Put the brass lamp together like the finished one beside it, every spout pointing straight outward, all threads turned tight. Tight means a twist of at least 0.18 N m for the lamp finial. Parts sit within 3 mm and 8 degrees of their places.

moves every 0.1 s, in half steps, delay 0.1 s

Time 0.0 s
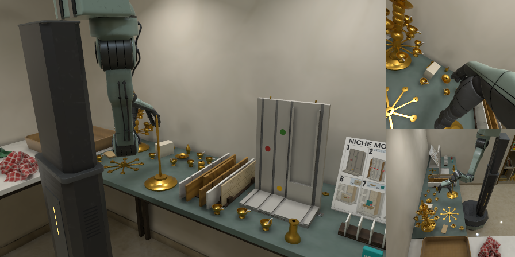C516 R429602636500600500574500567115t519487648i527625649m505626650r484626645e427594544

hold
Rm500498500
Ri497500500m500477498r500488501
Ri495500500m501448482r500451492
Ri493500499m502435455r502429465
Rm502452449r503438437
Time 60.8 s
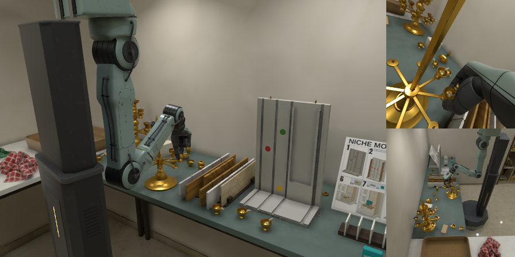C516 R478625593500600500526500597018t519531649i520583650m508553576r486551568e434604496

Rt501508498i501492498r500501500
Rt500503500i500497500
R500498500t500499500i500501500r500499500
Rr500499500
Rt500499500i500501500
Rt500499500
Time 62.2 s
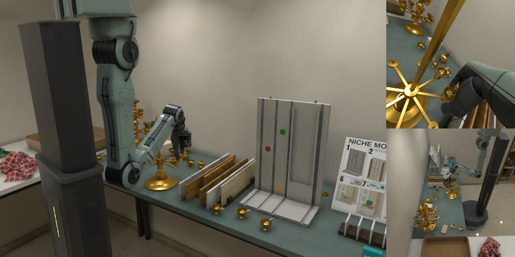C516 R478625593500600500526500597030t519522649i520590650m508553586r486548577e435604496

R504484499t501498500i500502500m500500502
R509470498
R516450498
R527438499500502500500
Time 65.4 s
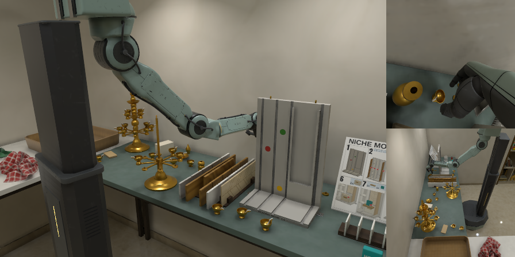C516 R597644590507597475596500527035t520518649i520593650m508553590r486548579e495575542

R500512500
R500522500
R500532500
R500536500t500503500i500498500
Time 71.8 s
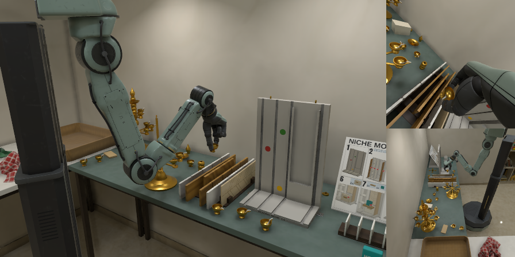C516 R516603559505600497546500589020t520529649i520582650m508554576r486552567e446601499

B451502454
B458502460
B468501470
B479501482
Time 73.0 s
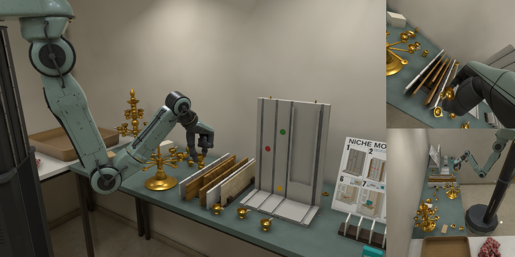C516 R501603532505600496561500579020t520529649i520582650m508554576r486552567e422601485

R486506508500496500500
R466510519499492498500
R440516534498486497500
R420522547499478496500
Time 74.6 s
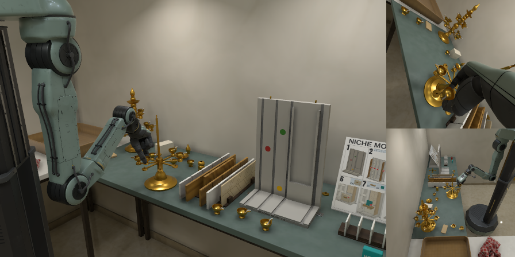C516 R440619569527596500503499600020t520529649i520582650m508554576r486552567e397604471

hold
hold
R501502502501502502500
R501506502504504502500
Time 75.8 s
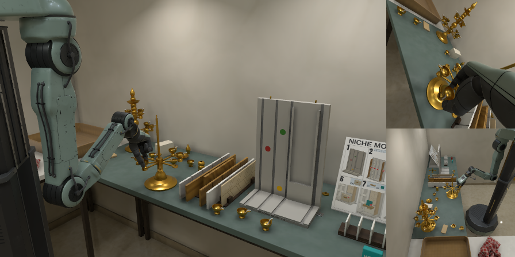C516 R439624570524597502507496600020t520529649i520582650m508554576r486552567e395603467

R500506500
hold
hold
R502502499
R502502499500498500500t500508498i501492498
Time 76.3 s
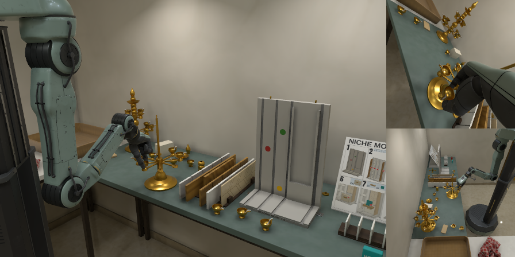C516 R439625570524597502507496600020t520529649i520582650m508554576r486552567e395603466

R502500499t500503500i500497500
R500498500t500499500i500501500
R500498500
Rt500499500i500501500
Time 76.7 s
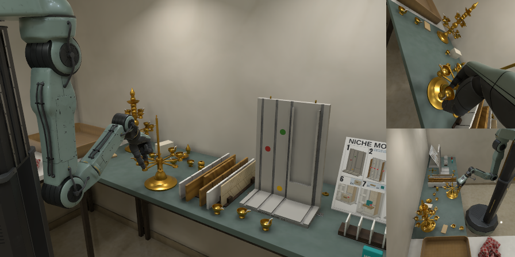C516 R439625570524597503507496600021t519528649i520583650m508554576r486552567e395603466

Rt500499500i500501500
Rt500497500i499503500
Rt500494500i499507500m500499504r500498503
Ri500506500m500498508r500497507
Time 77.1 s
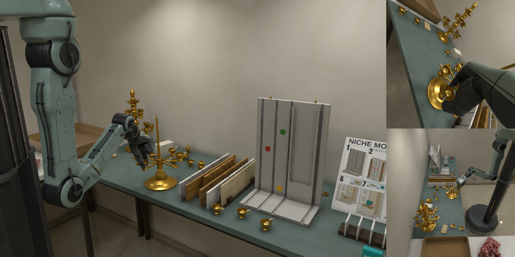C516 R439625570524597503507496600023t519527649i520585650m508554576r486552567e395603466

Rt500497500m500499510r500497508
Rr500498508
R500496500m500501506r500499506
R500482500t500498500i500502500
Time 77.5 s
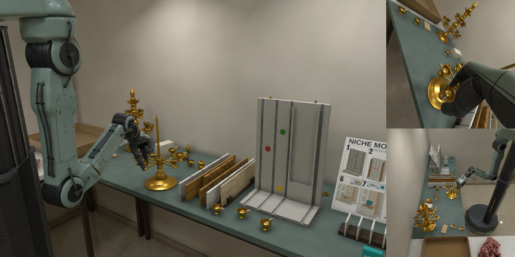C516 R439625570524597503507496600030t519522649i520590650m508552585r486549575e395603466

R500466500r500500502
R504456499m500500501
R512454496500502503500m500500501
R539460487501508507500
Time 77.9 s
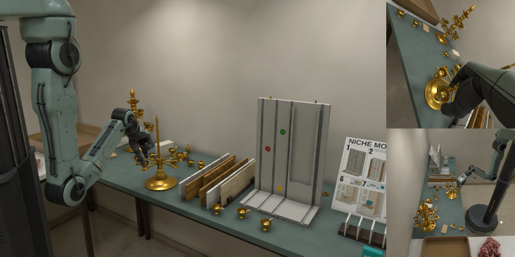C516 R440619570524597503507495600033t519520649i520592650m508553589r486548579e396604469

R568472477500516510500
R585484466500520513500
R592492458500522516500
R596498450502526516500
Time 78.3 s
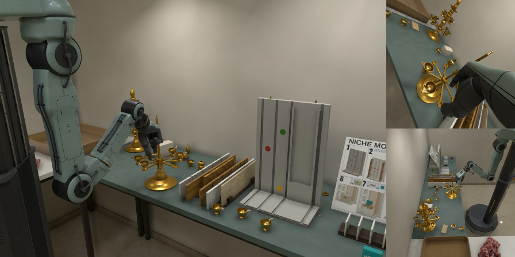C516 R452612565517599502517496598033t519520649i520592650m508553590r486548579e399604476

R598502443504528515500
R597506436501530514500
R597508429503534513500
R596514422504536515500
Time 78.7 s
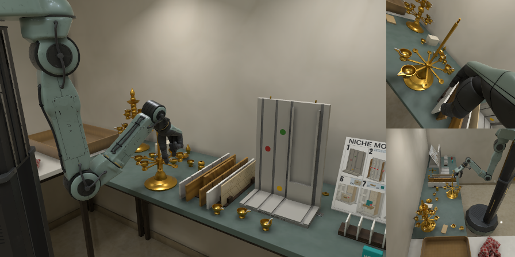C516 R473612552504600502537496593033t519520649i520592650m508553590r486548579e405604480

R594522413506538513500
R591528408507542512500
R586538409506544511500
R583550412506544511500
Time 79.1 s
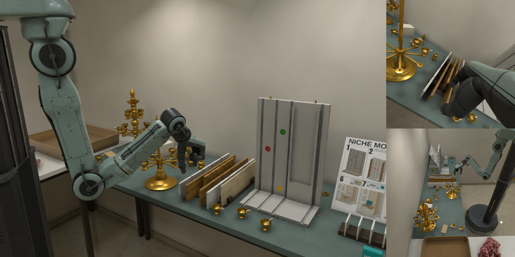C516 R493617533494599508563497578033t519520649i520592650m508553590r486548579e410603480

R581566421507544509500
R577578439508542507500
R571584464508534507500
R561578487507526505500
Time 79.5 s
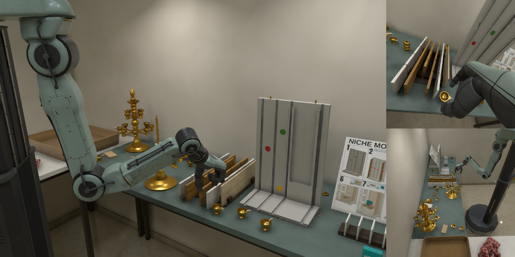C516 R511630516489598518584500554033t519520649i520592650m508553590r486548579e413603478

R545560503504518502500
R526540510503510500500
R510518510
hold
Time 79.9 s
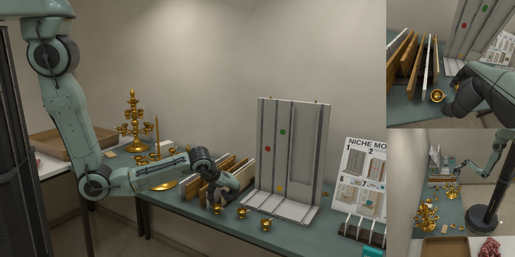C516 R521643515488596524591501541033t519520649i520592650m508553590r486548579e417602478

hold
R500502500
R500504503
R495512509
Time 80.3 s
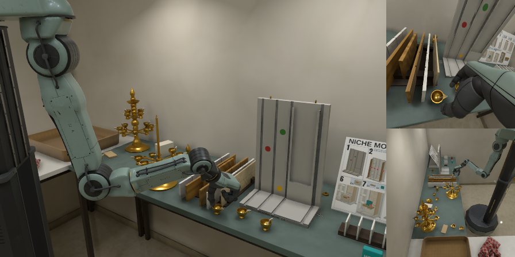C516 R521644516489596524591500541033t519520649i520592650m508553590r486548579e417602478

R490522516
R488532520
R487536523t500501500i500498500
R489534519
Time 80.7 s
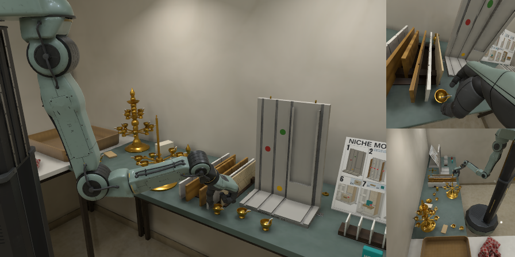C516 R519648519489597524591500541033t519520649i520592650m508553590r486548579e415603478

R493526513t500502500i500497500
R496514508t500505500i500494500
R498506504t500508500i500491500
Rt500511500i501489500
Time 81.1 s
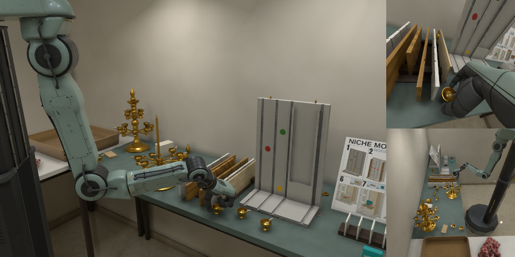C516 R518654522489597524591501541030t519522649i520589650m508553590r486548579e414603479

Rt500511500i501489500
Rt500503500i500497499
Rt501502499i501494498m500500499
Rt501506498i501490497m500500496r500500497
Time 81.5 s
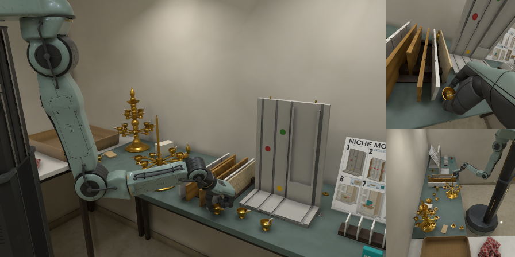C516 R518654522489597524591500541020t519529649i520582651m508553590r486548579e413603479

Rt501509497i501489497r500500496
Rt501510498i501490498m500500496
Rt501511498m500500496r500500497
R500496500m500500496r500500497
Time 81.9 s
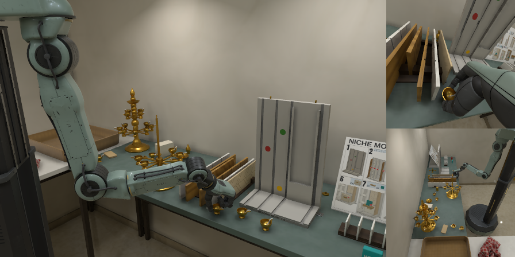C516 R518654522489597524591500541019t519528648i520580650m508553586r486548576e413603479

R500484500i502490498m500500496r500500497
R502466499m500500496r500501497
R504448492m500500496r500501497
R503434485
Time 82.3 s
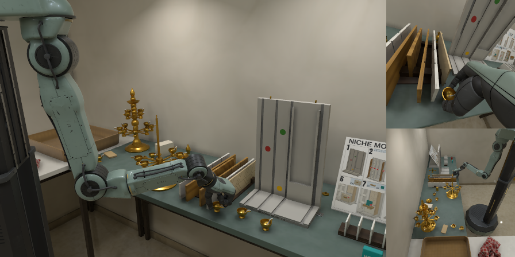C516 R518649522489597524591500541019t520528648i521580650m508553580r486549572e414603479

R501420482m500501497r500501497
R494410487
R480414513498498501500
R461426544m500500499r500502498
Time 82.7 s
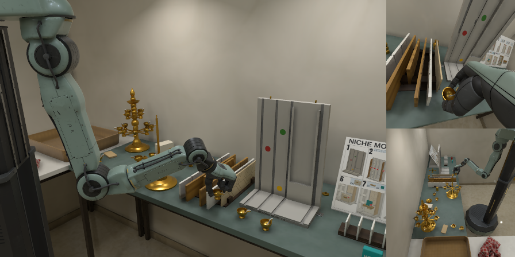C516 R518633519490597524591500541020t520528648i521580650m508554577r486550569e416603479

R447442572498496501500
R438458587498494501500
R433472593501494502500
R432482594501494502500
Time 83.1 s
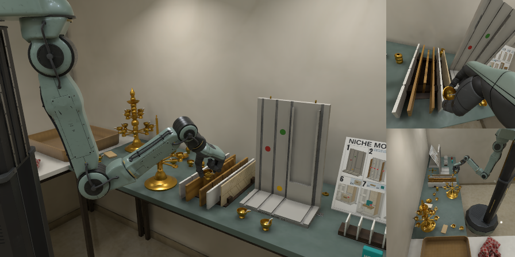C516 R507620533489597522590500543018t520529648i521579650m508554576r486552567e414603481

R430488596501494502500
R427494595501494502500
R426502594501492502500
R428506590501492502500
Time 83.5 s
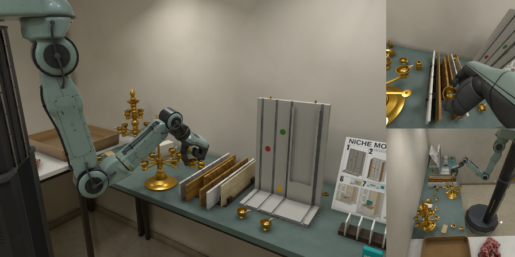C516 R492617554488597521588501547018t520529648i521579650m508554576r486552567e410603483

R435510579501494502500
R445510563503494500500
R461510544
R474510525501498502500
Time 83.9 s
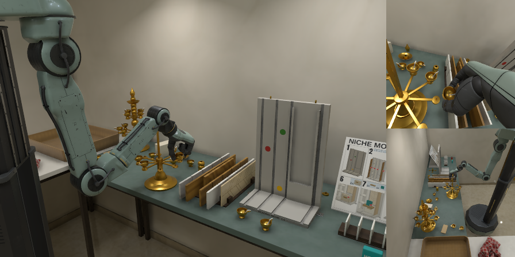C516 R478619572486597521586501551018t520529648i521579650m508554576r486552567e408603485

R487506510
R497502502500498500500
hold
Rt502510498
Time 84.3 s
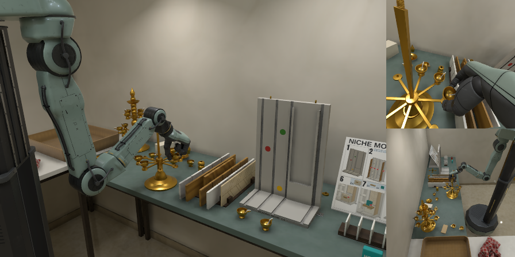C516 R474621575486597521585501552018t520529648i521579650m508554576r486552567e407603486

hold
R502504499497502502500
R502508499494504505500
R500510500492504506500
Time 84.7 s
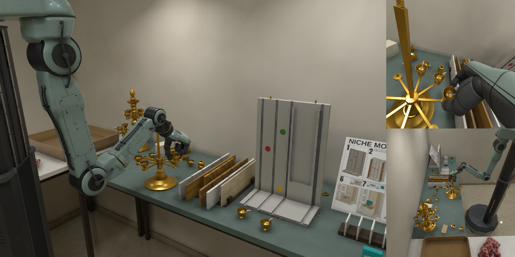C516 R474621575485597520585502552018t520529648i521580650m508554576r486552567e408603486

R500510503492504506500
R500510503492504503500
R500510500494502502500
R499512498
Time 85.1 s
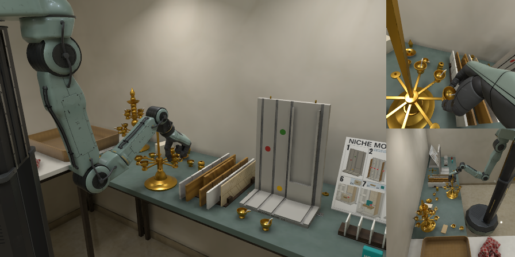C516 R474624575482597515587509549018t520529648i521580650m508554576r486552567e410603489

R500512500
R500510500
R502510499
hold
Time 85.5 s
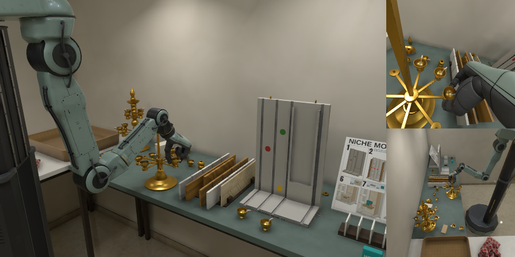C516 R474626575481597514587510549018t520529648i521580650m508554576r486552567e410603489

R500502500
hold
hold
Rt500506499i500494499
R500498500t500501500i500499500
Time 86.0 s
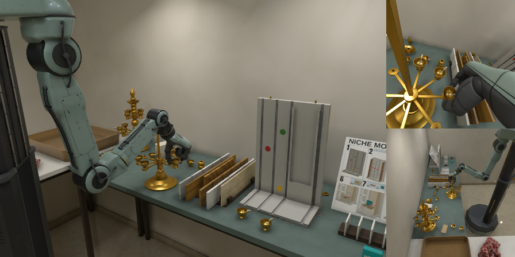C516 R474627575481597514587510549018t521529648i521580650m508554576r486552567e409603488

Rt500499500i500501500
hold
Rt500499500i500501500
Rt500499500
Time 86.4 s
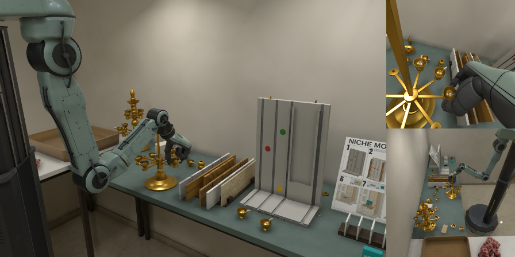C516 R474626575481597514587510549020t520528649i521581650m508554576r486552567e409603488

Rt500495500i499504500
Rt499493500i499508500m500499506r500498505
Rm500498509r500496508
Rt500498500m500499510r500497509
Rm500500507r500499507
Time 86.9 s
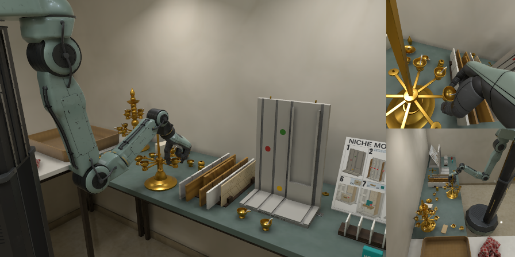C516 R474626575481597514587510549030t520521649i520589650m508552583r486549573e409603488

Rt500501500m500501505r500500505
R500498497i500501499
R504486492t500498500i500503499
R509470485r500500501
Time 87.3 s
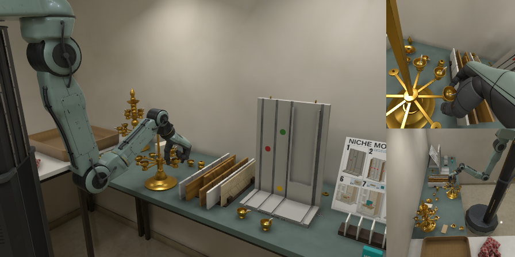C516 R474626575481597514587510549030t520522649i520590650m508553589r486548579e409603488

R514454479500504500500i500502500
R520448474499508498500
R534452468496524498500
R546458461495540497500
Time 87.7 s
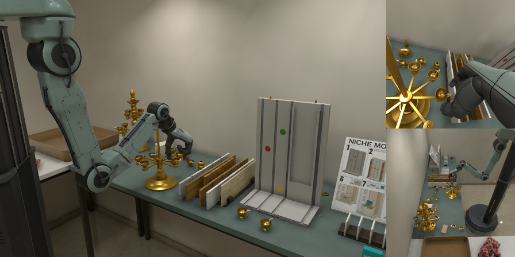C516 R477617571482597515588509546033t520520648i520592650m508553589r486548580e412602490

R560466453491550495500
R573474447489556496500
R584482442489560496500
R589492438489560496500
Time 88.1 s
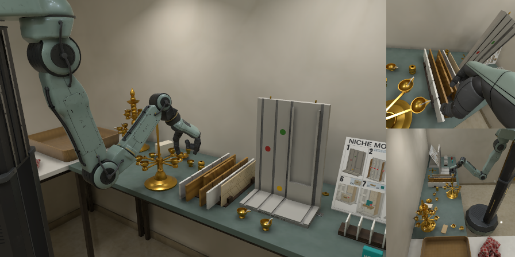C516 R490610560490598514599508511033t520520648i520592650m508553589r486548580e417601494

R590502434490560497500
R591512431490560497500
R592524430490560497500
R591536428492560499500
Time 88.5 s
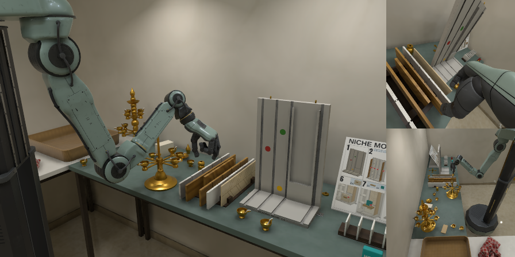C516 R510610546497599511594506466033t520520648i520592650m508553589r486548580e426598499

R586548428492562499500
R580558427492560499500
R569570433492558499500
R557576437493556501500
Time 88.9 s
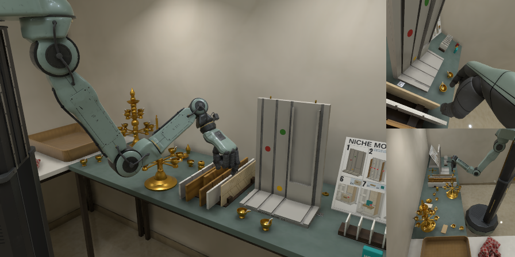C516 R528620529500600506569504428033t520520648i520592650m508553589r486548580e437593501

R541580442493552501500
R527582451494546499500
R514570466496536501500
R504548479498524501500
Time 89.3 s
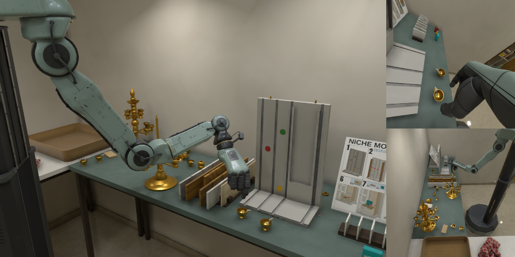C516 R538637517500600501536501407033t520520648i520592650m508553589r486548580e447588502

R500526490
R498508497499502498500
hold
R500500500500500500500
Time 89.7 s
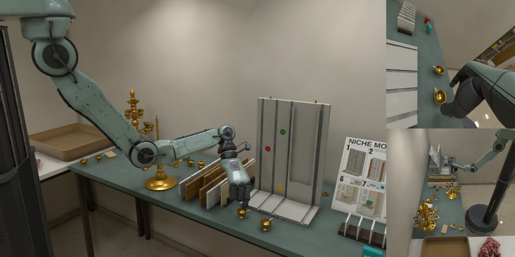C516 R538644514500600500525500403033t520520648i520592650m508553589r486548580e450587503

hold
hold
R501508502
R504520502
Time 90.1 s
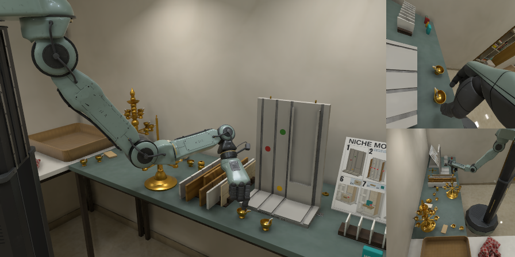C516 R539644514500600500525500403033t520520648i520592650m508553589r486548580e450587503

R507530502
R510536503t500501500
R510534503t500502500
R507526502t500506500i500496500m500500499r500500498
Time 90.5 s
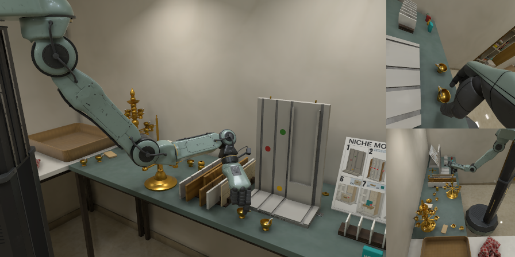C516 R540650514500600500525500403033t520520648i520592650m508553589r486548580e452585504

R503516500t500502500i500499500m500500501r501500500
R500508500t500504500i500496500r500500501
Rt499506500i500494500r500500501
Rt499509500i500490500
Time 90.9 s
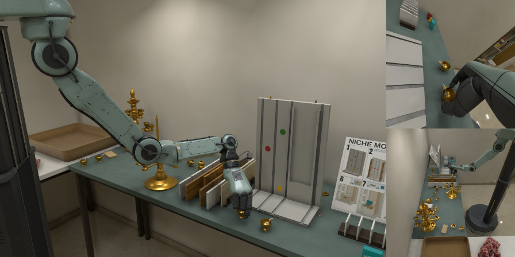C516 R541654514500600500525500403028t520524649i520590650m508553590r487548579e453584504

Rt500510500i501490500
Rt500510500i501490500
Rt500501499i500499499m499500499
Rt501505498i501495498m500500497r500500497
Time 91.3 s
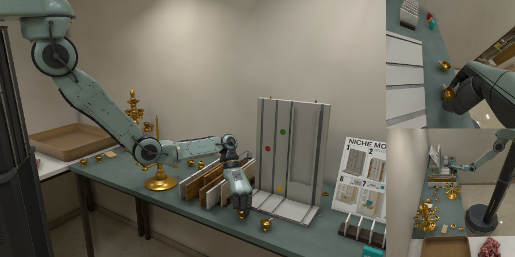C516 R541654514500600500525500403019t519530649i520583650m508553590r487548580e453584504

R500502500t501508497i501492497m500499496r500500496
Rm500500496
Rt501509498i501491498m500500496r500500496
R500486500i501491499m500500496
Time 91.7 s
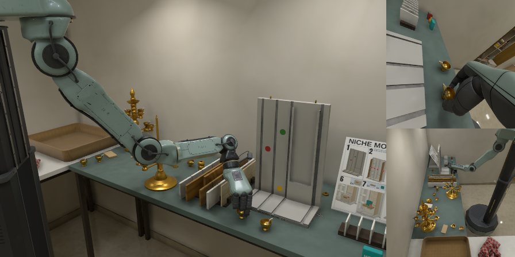C516 R541654514500600500525500403018t519530648i520583649m508552586r487548576e453584504

R500470500m500500496r500500497
R500456503500494500500m500500496r500501497
R501444507500486497500
R495432522502474496500m500500496r500501497
